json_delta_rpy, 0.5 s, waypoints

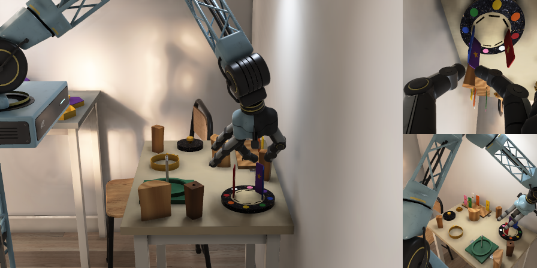R 731 -9 939, 19 41 -89, -97 19 -12, 15, tips 0 -20 176, 30 124 157, 0 18 178, -30 124 157. Camera 561 -1280 1462, 1 94 -34, 100 -1 -1

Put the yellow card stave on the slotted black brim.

{"arm": {"position": {"x": -52.7, "y": 57.7, "z": 21.8}, "rotation": {"roll": -9.5, "pitch": -5.4, "yaw": 0.1}, "thumb": {"thumb_x": 0.0, "thumb_y": -0.8, "thumb_z": -0.5}, "index": {"index_x": 0.0, "index_y": 0.0, "index_z": 0.4}, "middle": {"middle_x": 0.0, "middle_y": 0.2, "middle_z": 0.0}, "ring": {"ring_x": 0.0, "ring_y": -0.4, "ring_z": 0.5}}}
